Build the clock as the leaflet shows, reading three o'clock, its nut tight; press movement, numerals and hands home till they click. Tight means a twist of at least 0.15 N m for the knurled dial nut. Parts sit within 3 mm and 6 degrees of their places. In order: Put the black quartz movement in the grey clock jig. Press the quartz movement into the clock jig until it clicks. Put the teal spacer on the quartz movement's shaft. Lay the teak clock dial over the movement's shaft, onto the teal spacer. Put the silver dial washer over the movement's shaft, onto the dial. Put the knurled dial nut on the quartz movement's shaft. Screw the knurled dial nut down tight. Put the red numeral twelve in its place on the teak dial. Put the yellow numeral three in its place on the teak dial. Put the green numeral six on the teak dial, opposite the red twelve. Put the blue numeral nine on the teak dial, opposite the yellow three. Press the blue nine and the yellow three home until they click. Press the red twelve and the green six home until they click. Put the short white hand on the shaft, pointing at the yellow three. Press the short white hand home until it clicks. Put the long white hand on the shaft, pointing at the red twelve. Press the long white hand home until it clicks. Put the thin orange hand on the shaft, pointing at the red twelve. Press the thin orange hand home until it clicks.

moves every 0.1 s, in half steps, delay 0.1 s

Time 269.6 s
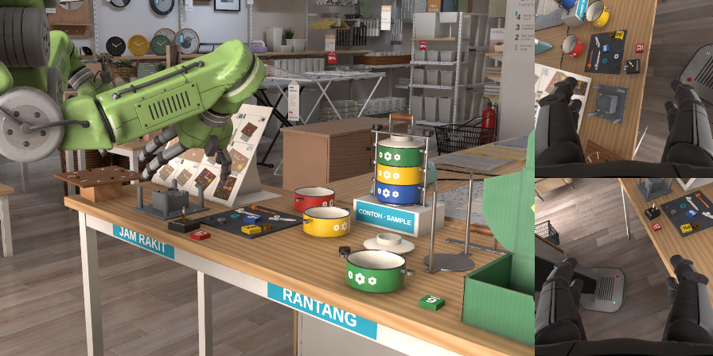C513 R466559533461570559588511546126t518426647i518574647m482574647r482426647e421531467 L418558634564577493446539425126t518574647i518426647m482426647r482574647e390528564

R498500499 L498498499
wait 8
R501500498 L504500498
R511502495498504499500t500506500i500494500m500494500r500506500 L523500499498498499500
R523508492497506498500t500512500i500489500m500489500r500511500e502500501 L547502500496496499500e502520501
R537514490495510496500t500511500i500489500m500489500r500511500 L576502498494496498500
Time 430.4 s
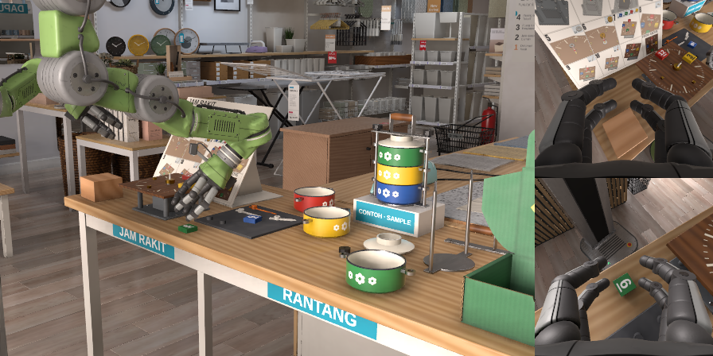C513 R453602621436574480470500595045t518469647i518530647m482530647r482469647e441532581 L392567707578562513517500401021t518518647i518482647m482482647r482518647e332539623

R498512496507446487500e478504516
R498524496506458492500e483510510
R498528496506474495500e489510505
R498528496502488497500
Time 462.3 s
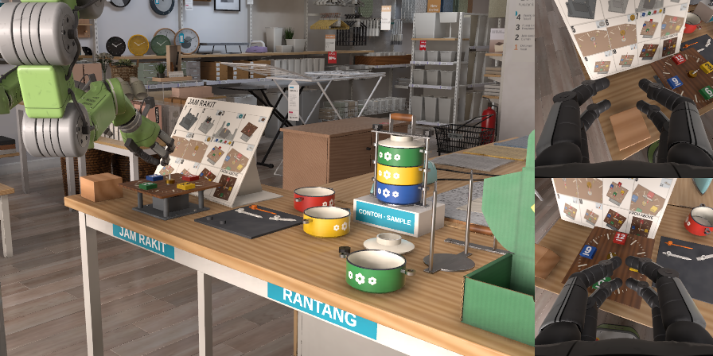C513 R436575648534564569590501456004t518490647i518510647m482510646r482490647e411542528 L388565712572564526534500406040t518528646i518472646m482472646r482528646e331538620

hold
Re501542506 Le498512499
hold
hold
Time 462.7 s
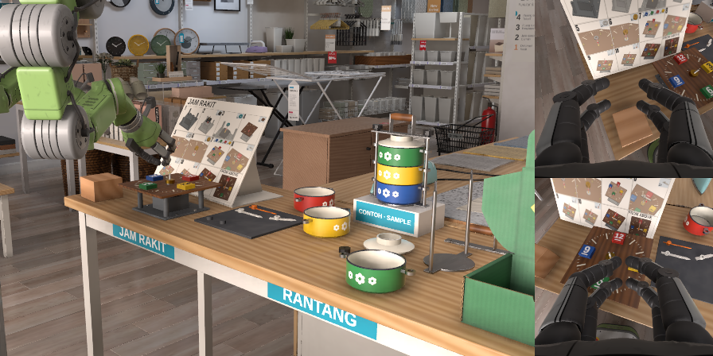C513 R437575647534564569590500455004t518490647i518510647m482510646r482490647e411545528 L387565712572564526535500406040t518528646i518472646m482472646r482528646e331538621

R500500497498500499500
hold
hold
hold
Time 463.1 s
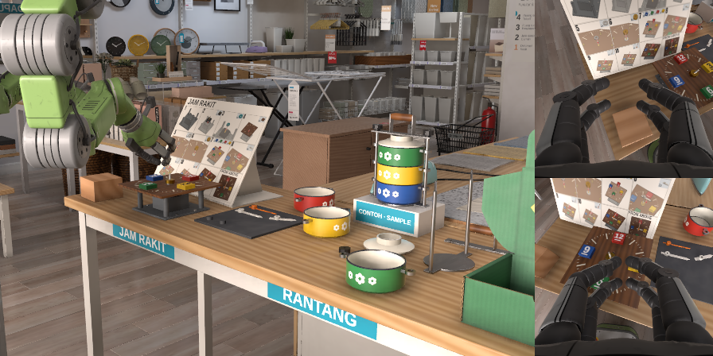C513 R437575647534564568590500455004t518490647i518510647m482510646r482490647e411547528 L387565712572564526535500406040t518528646i518472646m482472646r482528646e331538621

hold
hold
R500498497
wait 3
Rt500497501i500503501m500503501r500497500
Rt500482505i500518505m500518505r500482504
Rt500461506i500541505m500541506r500459505
Rt500449501i500554500m500554500r500446500
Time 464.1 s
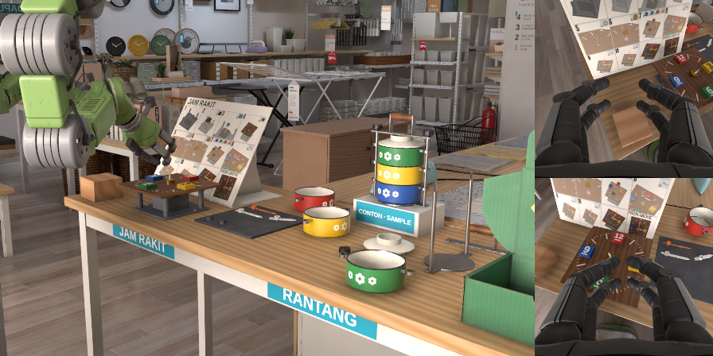C513 R437575647534564568590500455014t518484649i518515648m482515648r482485648e411547528 L387565713572564526535500406040t518528646i518472646m482472646r482528646e331538621

Rt500456495i500546495m500546495r500454495
Rt500474494
Ri500512496
hold
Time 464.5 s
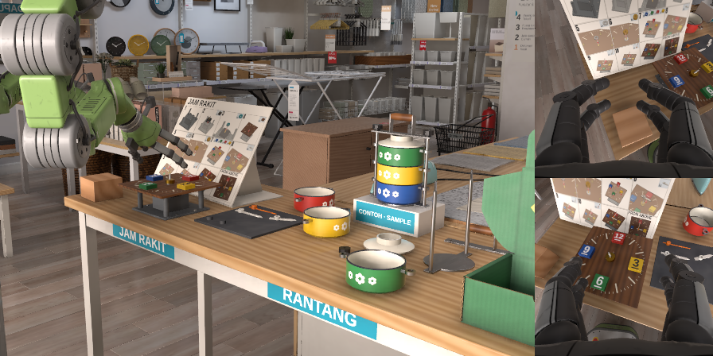C513 R437575647534564568590500455124t518430648i518570648m482570648r482430648e411547528 L387565713572564526535500406040t518528646i518472646m482472646r482528646e331538621

Rt500498499
Rt500499500
R503500500496496492500t500510500i500495500m500495500r500506500
R507502500488486479500t500513500i500489500m500489500r500511500
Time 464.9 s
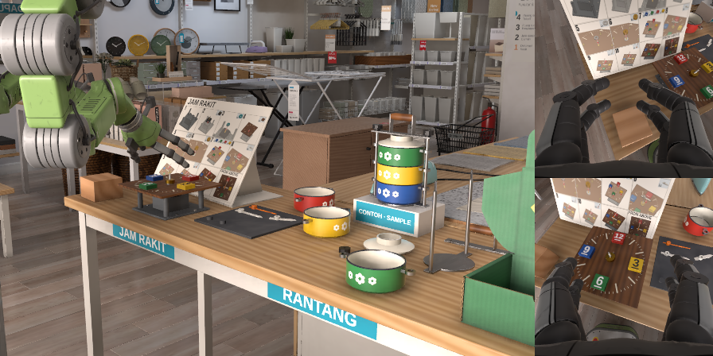C513 R437575647534564568590500455126t518426647i518574647m482573647r482427647e411547528 L387565713572564526535500406040t518528646i518472646m482472646r482528646e331538621

R514504501477476464500i500488500m500489500r500512500
R520506502463464449500t500507499i500489499m500490499r500511499
R523508502456458441500t500506500i500489500m500490500r500511500
R526510502453456442500t500505500i500489500m500489500r500512500
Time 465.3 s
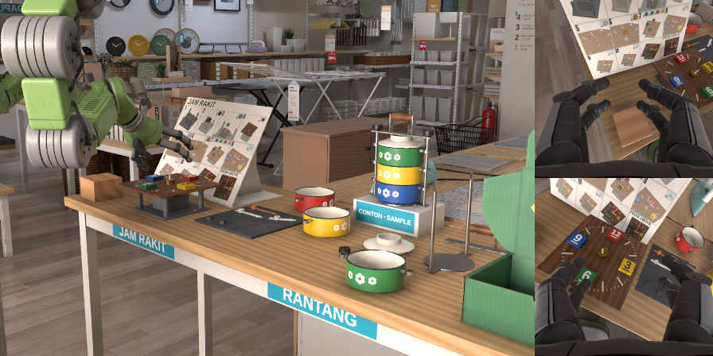C513 R440576648540566564592470475105t518439647i518560647m482561647r482440647e411547532 L387565712572564526535500406040t518528646i518472646m482472646r482528646e331538621

R528512498449454444500t500505500i500488500m500488500r500512500
R528512498448454445500t500506500i500488497m500489499r500512496
R528514495446454449500t500508499i500488492m500489493r500512490
R529514494445452453500t500508500i500487486m500488488r500513485
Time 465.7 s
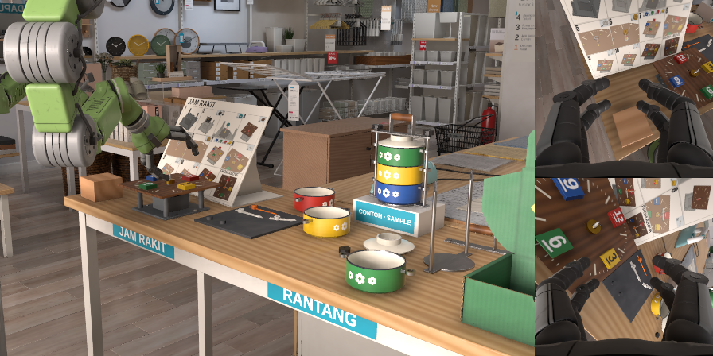C513 R446579648549569554570433523083t518447647i518546646m482547647r482455646e412548538 L387565713572564526535500406040t518528646i518472646m482472646r482528646e331538621

R533514492443450456500t500509497i500488487m500488486r500511488
R533516489442450458500t500509493i500490492m500489490r500511493
R534514490440450459500t500509490i500490497m500490495r500510498
R537512487440450464500t500512487i500494499m500490498r500505499
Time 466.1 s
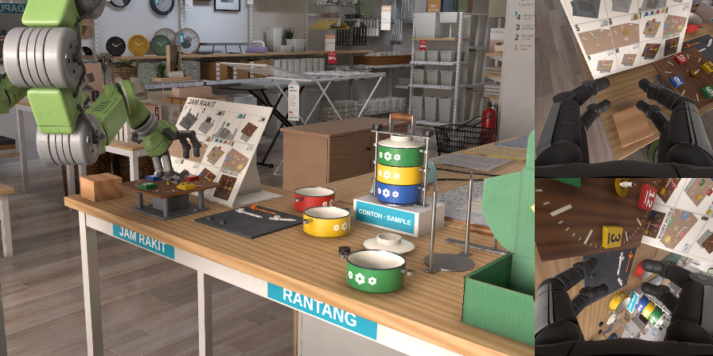C513 R453583646555572543529436571055t518459643i518530632m482531632r482471631e412548544 L387565713572564526535500406040t518528646i518472646m482472646r482528646e331538621

R537510487439450468500t500511491i500494500m500495500r500505500
R538510485437448472500t500509495i500495500m500495500r500505500
R538508485437448474500t500506499i500495500m500496500
R539506484436446476500t500505500
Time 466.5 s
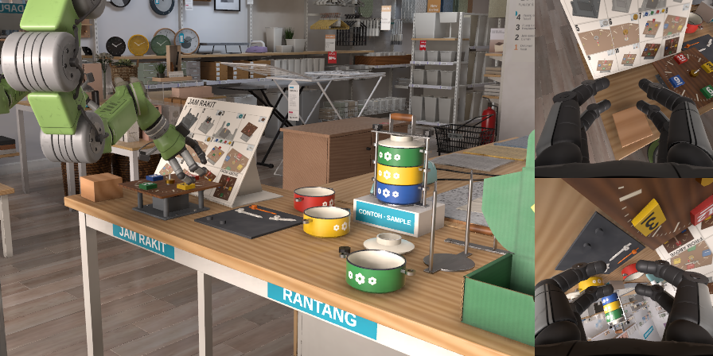C513 R462585644559575531484474595034t518472631i518522631m482523631r482478631e412548549 L387565713572564526535500406040t518528646i518472646m482472646r482528646e331538621

R545504486436446479500t500507500
R549506486435446480500t500504498i500496498m500497498r500503498
R555506488436444483500t500508496i500488494m500488494r500512494
R560508489433444486500t500499500i500500499m500499500r500501500
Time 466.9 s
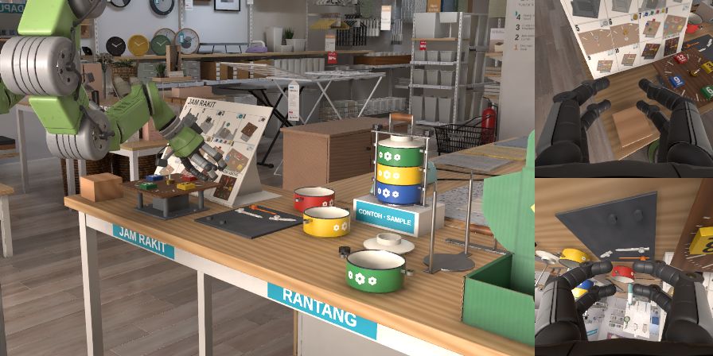C513 R472587640562576518446524581023t518480630i518518630m482519630r482481630e413548555 L387565713572564526535500406040t518528646i518472646m482472646r482528646e331538621

R563508488434444489500t500500502i500504502m500503502r500496502
R563506491434442492500
R564506494433442494500
R564508497434442496500
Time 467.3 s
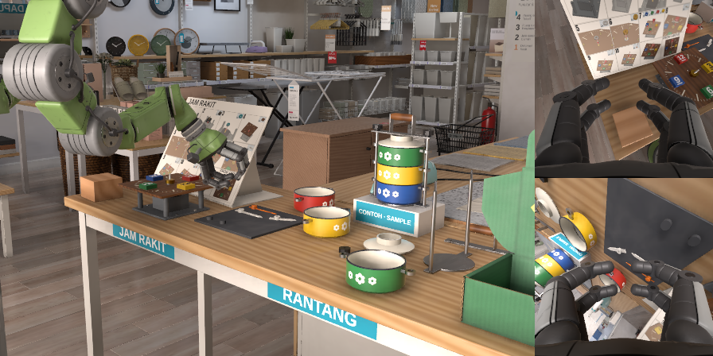C513 R486589638563578507425558531021t518481631i518518630m482518630r482482630e417547563 L387565713572564526535500406040t518528646i518472646m482472646r482528646e331538621

R563508498436442500500
R564506500434442502500
R563508501435442505500
R563508506437442509500
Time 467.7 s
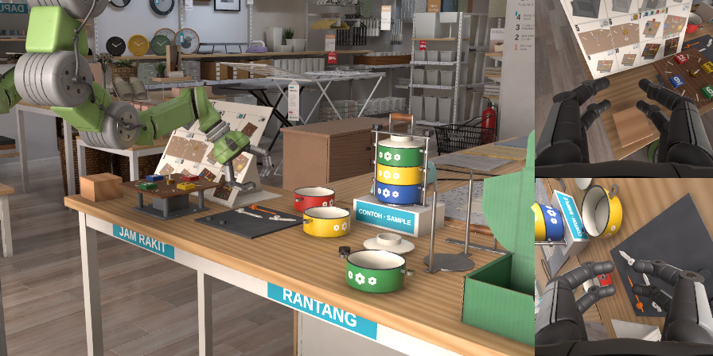C513 R500591638563578495425558467022t518481631i518519631m482519630r482481630e424545573 L387565713572564526535500406040t518528646i518472646m482472646r482528646e331538621

R554516507436442513500
R541528508437442516500
R524534508446448517500
R511532505459458515500
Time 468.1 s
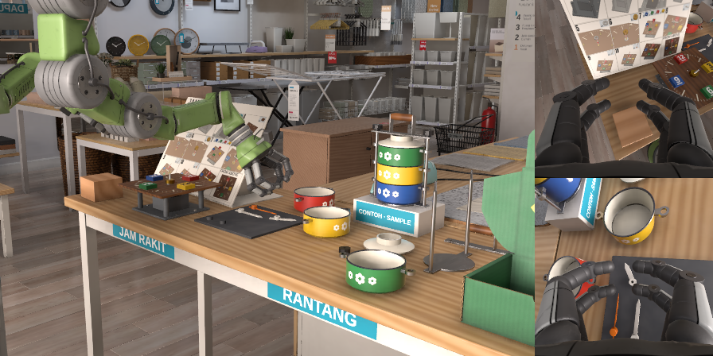C513 R512595639560578483447522418022t518481631i518519631m482519630r482481630e433541585 L387565713572564526535500406040t518528646i518472646m482472646r482528646e331538621

R500522503476474510500
R497510500489488505500 L498498496
R498500499
hold
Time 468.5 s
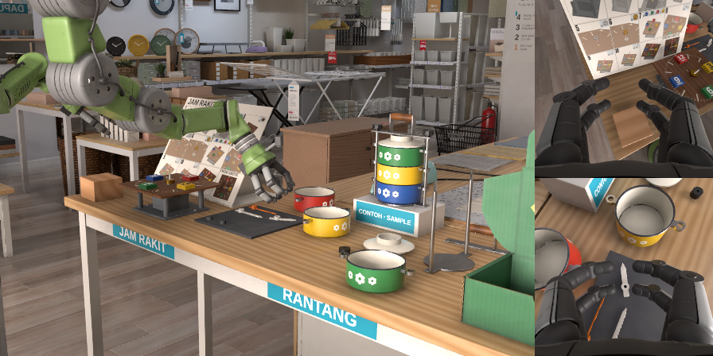C513 R513601640557579478465500406022t518481631i518519631m482519630r482481630e436540589 L387565712572564526535500406040t518528646i518472646m482472646r482528646e331538620

hold
R498510499
R498522496
R498532496501502498500
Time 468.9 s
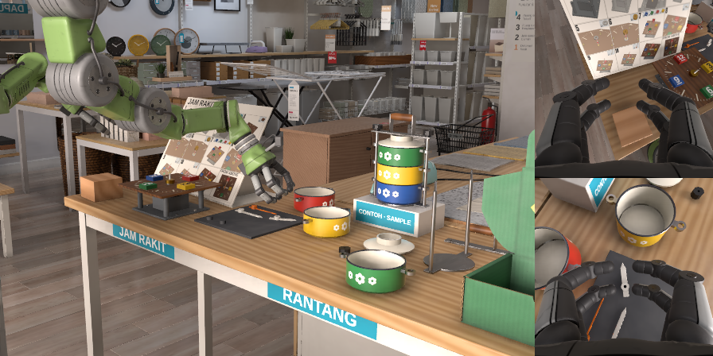C513 R513601640557579479466500406022t518481631i518519631m482519630r482481630e436540589 L387565712572564526535500406040t518528646i518472646m482472646r482528646e331538620

R499538494
R500536497
R500528497
R498518499
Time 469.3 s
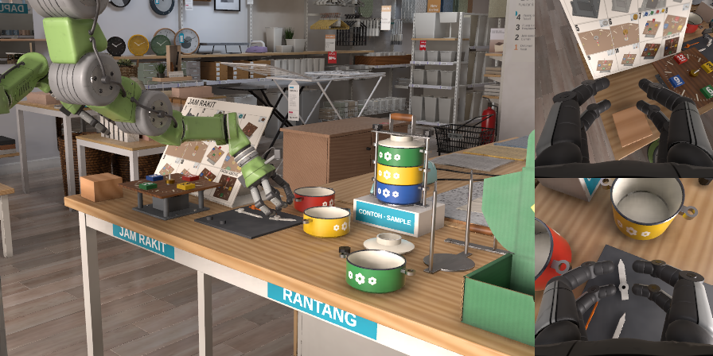C513 R513609640558579478465500406022t518481631i518519631m482519630r482481630e437541590 L387565712572564526535500406040t518528646i518472646m482472646r482528646e331538620

R498512496
R498504499
hold
hold
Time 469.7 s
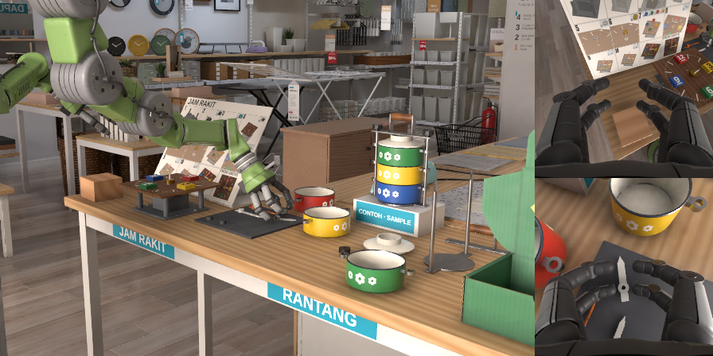C513 R513612640558579479465500406022t518481631i518519631m482519630r482481630e437542590 L387565712572564526535500406040t518528646i518472646m482472646r482528646e331538620

hold
Rt500506500i500495500m500495501r500505501
hold
R500502497t500505500i500495500m500495500r500505500
Rt500501498i500497498m500496498r500504498
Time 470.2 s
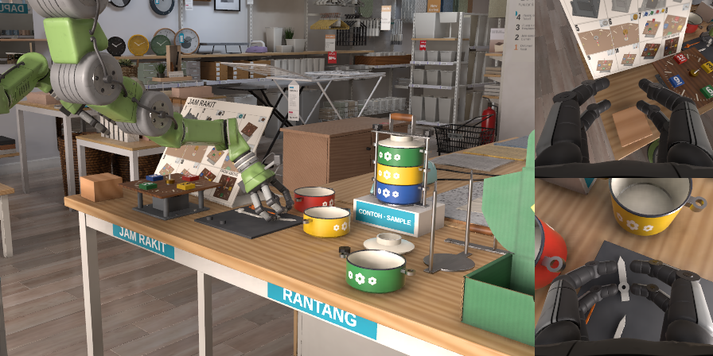C513 R513612640558579479465500406013t518486631i518515631m482516631r482484631e437542590 L387565712572564526535500406040t518528646i518472646m482472646r482528646e331538621

Rt500508494i500487492m500486492r500514492
Rt500514490i500478485m500477485r500522485
Rt500515490i500477484m500474482r500525482
Rt500508496i500486492m500477485r500522485
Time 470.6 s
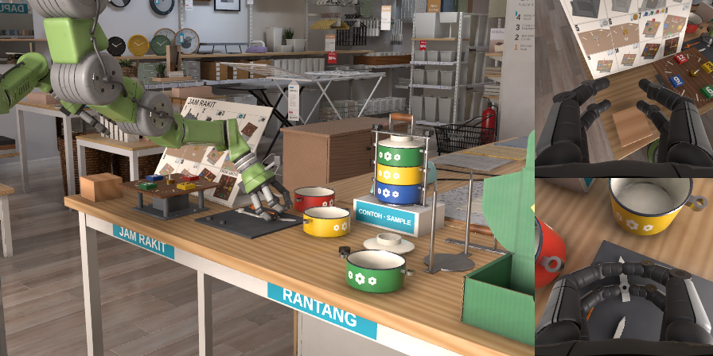C513 R513612640558579479465500406000t518493625i518505625m482514629r482487629e437542590 L387565712572564526535500406040t518528646i518472646m482472646r482528646e331538621

Rt500494505i500507505m500498501r500501501
Ri500508505r500501502
Ri500509504m500498501
Ri500505502m500497501
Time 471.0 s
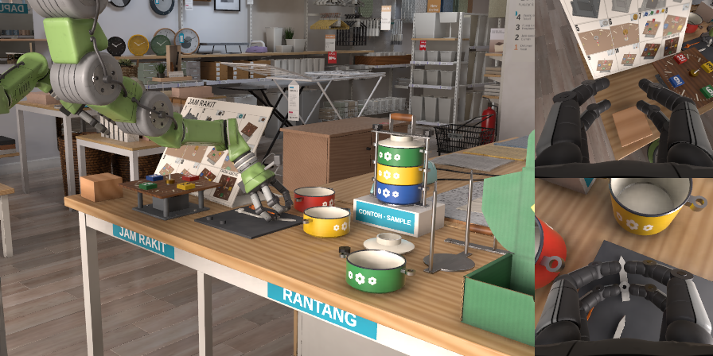C513 R513612640558579479465500406005t518489630i518510630m482514630r482487630e437542590 L387565712572564526535500406040t518528646i518472646m482472646r482528646e331538621

R501496498
R501484498
R482470504500504500500i500499500
R449458515500510500500m500497499r500502499
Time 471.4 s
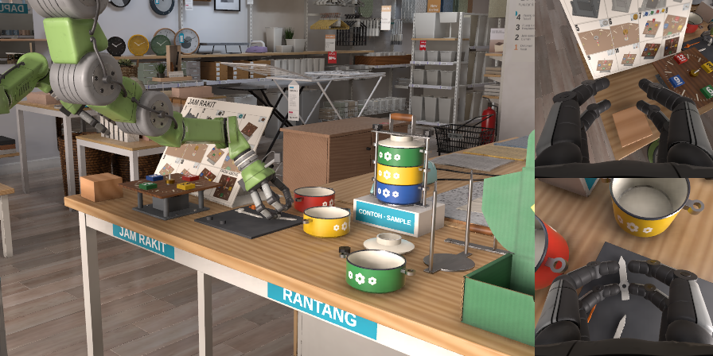C513 R513610640558579478464501407009t518487630i518513631m482513632r482486632e437541590 L387565713572564526535500406040t518528646i518472646m482472646r482528646e331538621

R422454525498516499500
R406458531498520499500m500497498r500503498
R401462535500520500500
R403464536499520502500m500497498
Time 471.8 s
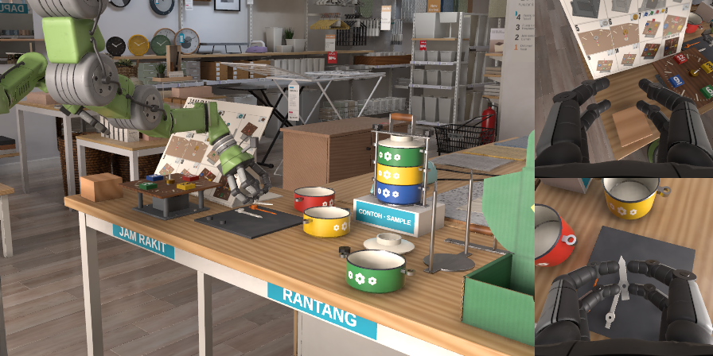C513 R495601646555578472454501411009t518487631i518512630m482513632r482486632e431539593 L387565712572564526535500406040t518528646i518472646m482472646r482528646e331538620

R404464534499522502500m500496498
R401464535499522502500r500504498
R401464535499522502500
R401462535500522500500
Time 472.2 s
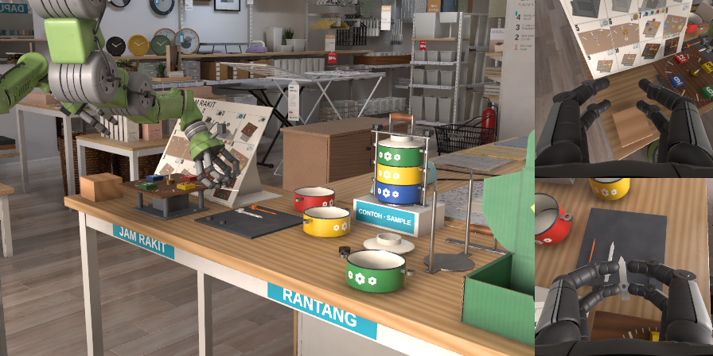C513 R474594653550579464441500419009t518487631i518512630m482513631r482487631e425532601 L387565712572564526535500406040t518528646i518472646m482472646r482528646e331538621

R402462533500522500500m500496497
R401462532500522503500r500504497
R401464532500520503500r500505497
R402466533499520502500
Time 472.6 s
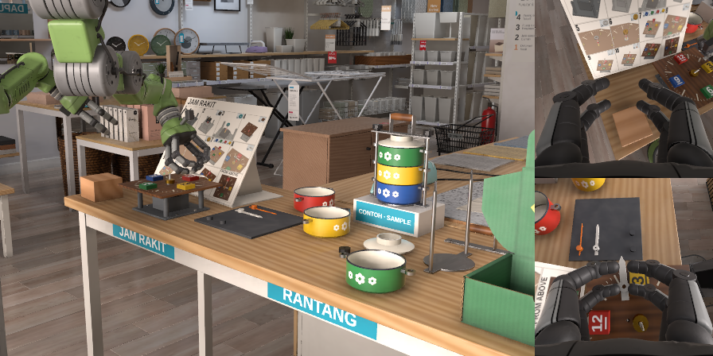C513 R453586661544579457429501429009t518487631i518512630m482513631r482487631e419521611 L387565713572564526535500406040t518528646i518472646m482472646r482528646e331538620

R425478525499518502500m500495497
R462500512
R491512499
R502506497r500505497
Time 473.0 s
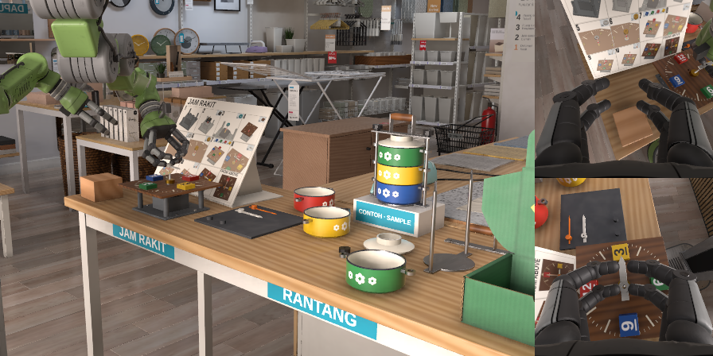C513 R439584666540578452423500436009t518487631i518512630m482513631r482487631e413512621 L386565713572564526535500406040t518528646i518472646m482472646r482528646e331538620

Rr500506497
Re499542487
Rm500494497e499542487
hold
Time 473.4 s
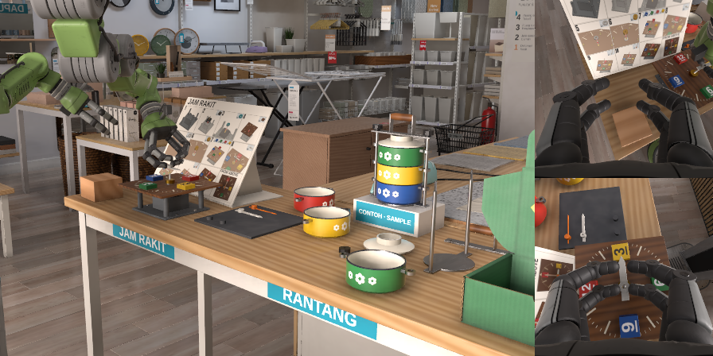C513 R440584665539579452423500436009t518487631i518512630m482513631r482487631e414512621 L387565712572564526535500406040t518528646i518472646m482472646r482528646e331538620

hold
hold
R501504496r500507497
R499510494500498500500m500493497
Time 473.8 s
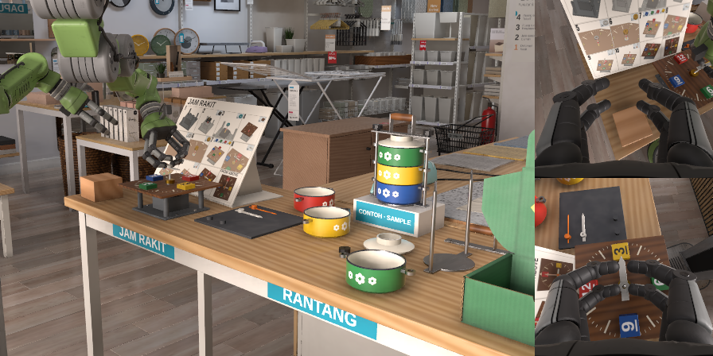C513 R440584666539579452423500436009t518487631i518512630m482513631r482487631e414512621 L387565713572564526535500406040t518528646i518472646m482472646r482528646e331538620

R499516494
R501520496500498500500
R501518496
R501514496
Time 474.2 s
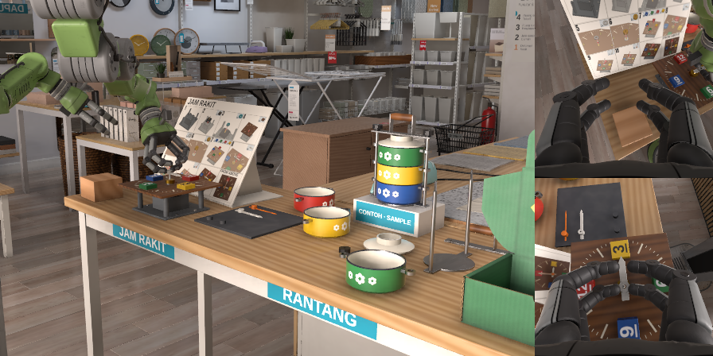C513 R440588665540578453424500435009t518487631i518512630m482513631r482487631e413514621 L387565713572564526535500406040t518528646i518472646m482472646r482528646e331538620

R501510496m500493496
R501506496
Rm500492496r500508497e499538487
Re499536487
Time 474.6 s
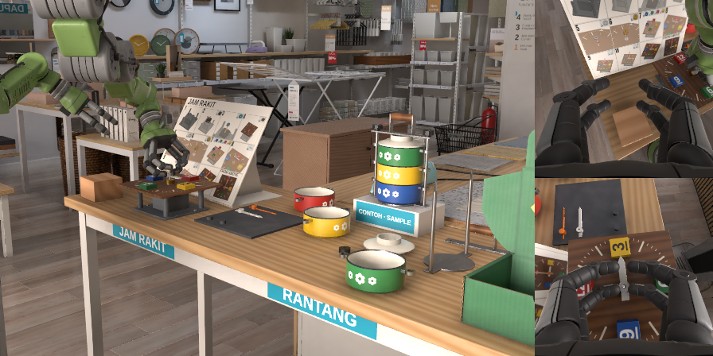C513 R440590665540579453424500435009t518487631i518512630m482513631r482487631e413516622 L387565712572564526535500406040t518528646i518472646m482472646r482528646e331538620

hold
R501502496r500508496
hold
Rr500509496
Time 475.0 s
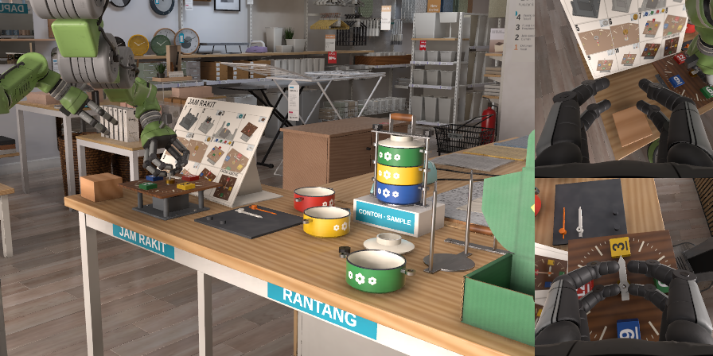C513 R440590665540579453424500435009t518487631i518512630m482513631r482487631e413519621 L387565712572564526535500406040t518528646i518472646m482472646r482528646e331538620

R501504496
R501508496m500491496
hold
hold
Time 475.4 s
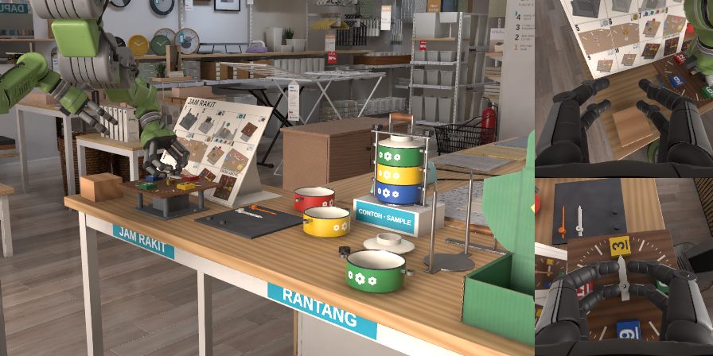C513 R440591665540579453424500435009t518487631i518512630m482513631r482487631e413519621 L386565712572564526535500406040t518528646i518472646m482472646r482528646e331538620

hold
Rr500510495
hold
hold
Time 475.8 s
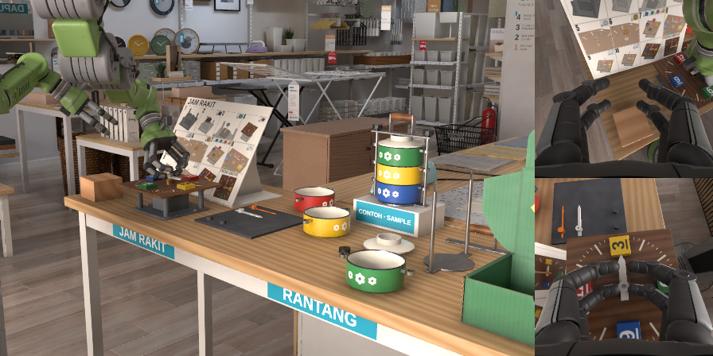C513 R440592665540579453424500435009t518487631i518512630m482512631r482487631e413520621 L387565713572564526535500406040t518528646i518472646m482472646r482528646e331538620

Rt500499500i500502500m500494496r500508495
Rt500495500i500506500m500498496r500503495
Rt500495500m500499496
Rm500500497r500502496
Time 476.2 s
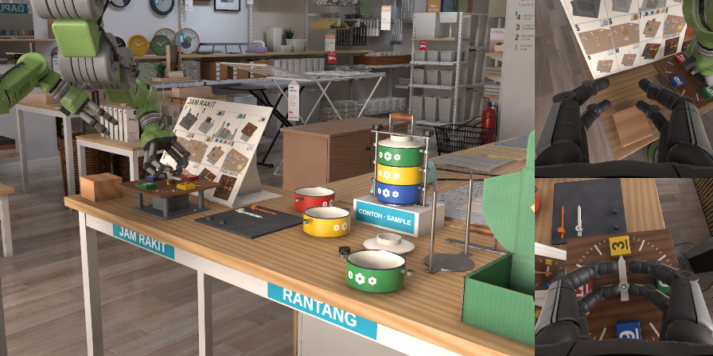C513 R440592665540579453424500435015t518484631i518515630m482513629r482486630e413520621 L387565713572564526535500406040t518528646i518472646m482472646r482528646e331538620

Rm500501499r500501497
Rm500502500
Rm500502501r500500499
Rm500503501r500499500
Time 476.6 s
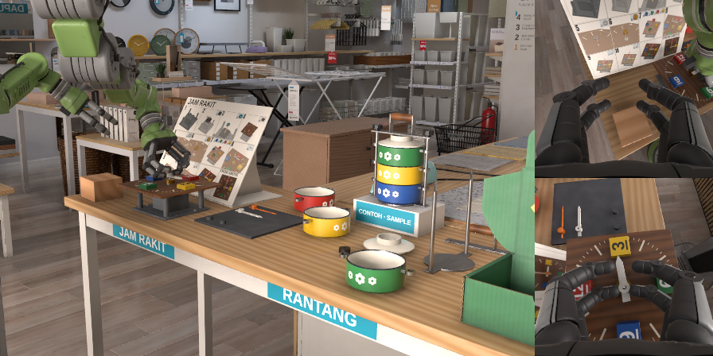C513 R440592665540579453424500435020t518482631i518518630m482515628r482486627e413520621 L387565713572564526535500406040t518528646i518472646m482472646r482528646e331538620

Rm500503502r500498501
R501494496r500497503
R502488494r500497503
R502486494m500501501
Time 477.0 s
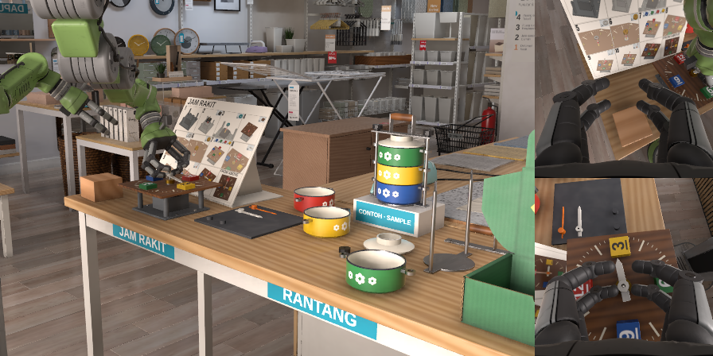C513 R440591665540579453424500435020t518482631i518518630m482517630r482484629e413519621 L387565713572564526535500406040t518528646i518472646m482472646r482528646e331538620

R502484494e500504493
R501488496e500506493
Re500502497
hold
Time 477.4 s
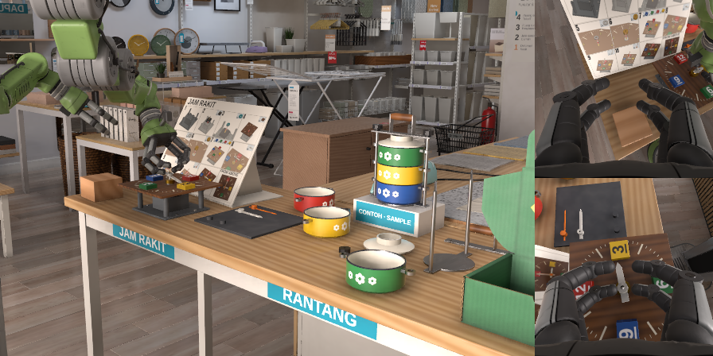C513 R440589665540579453424500435020t518482631i518518630m482518631r482483630e413520619 L387565712572564526535500406040t518528646i518472646m482472646r482528646e331538620

hold
R502500497505498506500t500498500i500502500m500501500r500498500
R502500497512494514500
R505500494519490521500t500499500m500501500
R505502494523490526500m500501500
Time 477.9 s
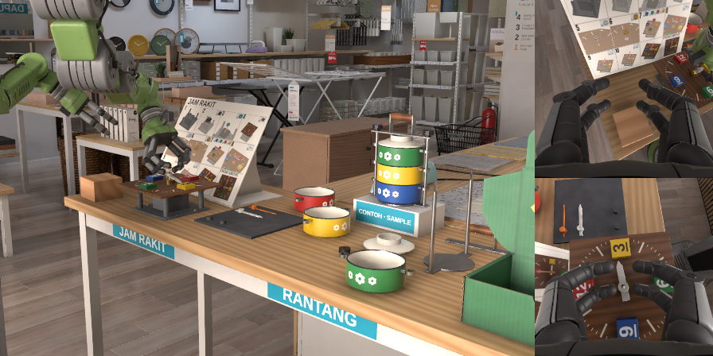C513 R440589665537582457425499434022t518481630i518519631m482519631r482481630e414522616 L386565713572564526535500406040t518528646i518472646m482472646r482528646e331538620

R505504496521490525500
R504506498516492519500
R502508497509496511500
R501508498
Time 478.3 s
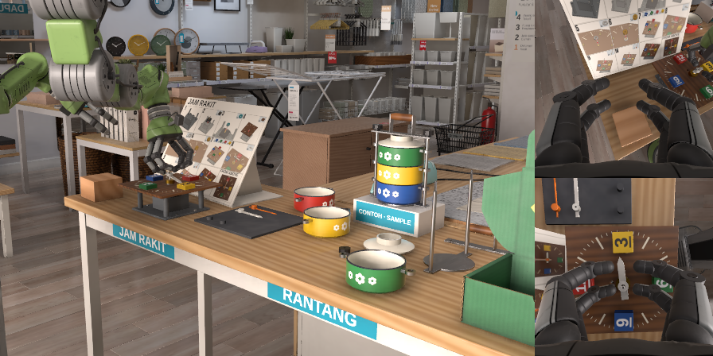C513 R441590665524593473431497428023t518481630i518520631m482519631r482481630e418529605 L387565712572564526535500406040t518528646i518472646m482472646r482528646e331538621

hold
hold
R501500496
hold
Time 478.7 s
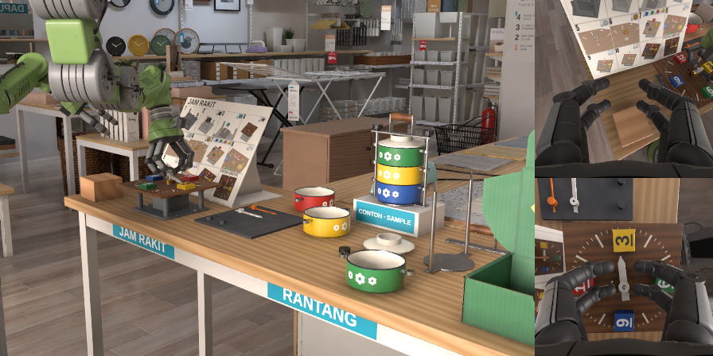C513 R441591665522594474431496428023t518481630i518520631m482519631r482481630e418529605 L387565713572564526535500406040t518528646i518472646m482472646r482528646e331538621

hold
hold
Rt500505500i500495500m500495500r500505500
hold
Ri500495500m500495500
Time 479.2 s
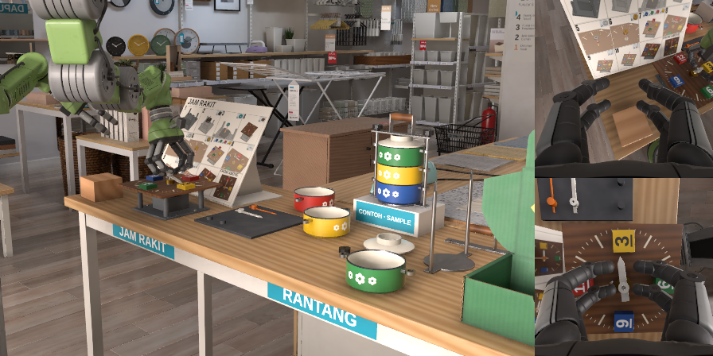C513 R441591665522594474431496428021t518482631i518519631m482519631r482481630e418530605 L387565712572564526535500406040t518528646i518472646m482472646r482528646e331538621

Rt500503500i500496500m500496500r500504500
Rt500500499i500497498m500497498r500503498
Rt500507495i500487492m500486492r500514492
Rt500513490i500478484m500477483r500523484
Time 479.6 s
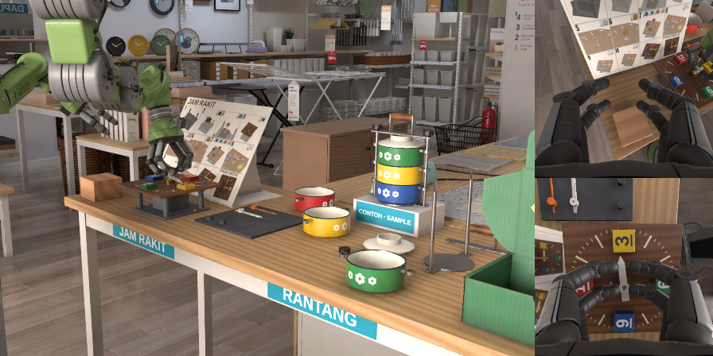C513 R441591665522594474431496428011t518486630i518513630m482514631r482486630e418530605 L387565713572564526535500406040t518528646i518472646m482472646r482528646e331538621

Rt500514490i500478484m500474481r500525481
Rt500508496i500488493m500477484r500523485
Rt500503499i500492496m500482488r500518489
Rt500495505i500509506m500499501r500501501
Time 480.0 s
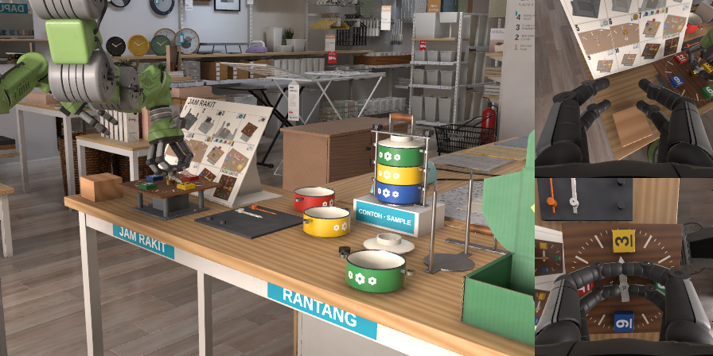C513 R441591665522594474431496428000t518493625i518504625m482513630r482486629e418530605 L387565713572564526535500406040t518528646i518472646m482472646r482528646e331538621

Rt500494505r500502501
Rm500499501r500502501
hold
R500498497498502499500m500498500r500503500
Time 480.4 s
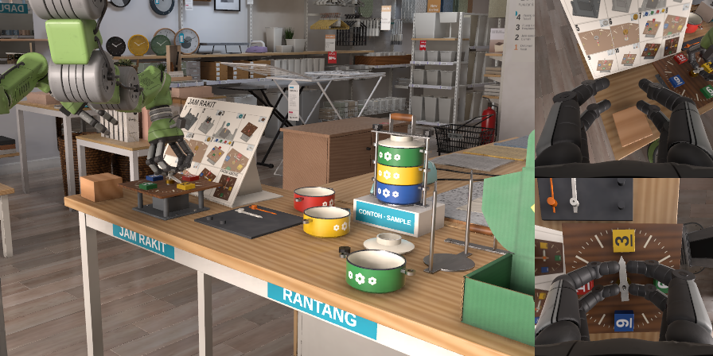C513 R441591665522594474431496428008t518487630i518512630m482514631r482486631e418530605 L387565713572564526535500406040t518528646i518472646m482472646r482528646e331538621

R500498497495504494500t500501500i500499500
R498498499491506489500i500499500m500497499r500503499
R496494499486508482500
R496494499482510480500r500503499
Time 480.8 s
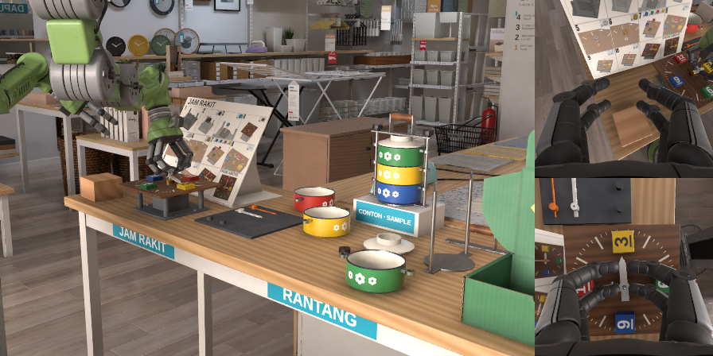C513 R441591665526592470429497430009t518488631i518512631m482514632r482487632e417528607 L387565712572564526535500406040t518528646i518472646m482472646r482528646e331538621

R496492499481512479500m500497498r500504498
R496492499484510481500m500496498
R498492499489506485500
R500496497494504491500r500504498
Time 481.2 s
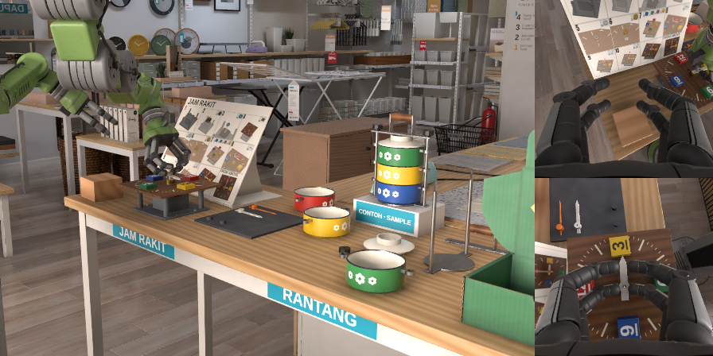C513 R440590665536582455423499436008t518488631i518512631m482513631r482487631e415520618 L387565713572564526535500406040t518528646i518472646m482472646r482528646e331538620

Rm500496498
R501498496
Rm500495498r500504497
Rr500505497
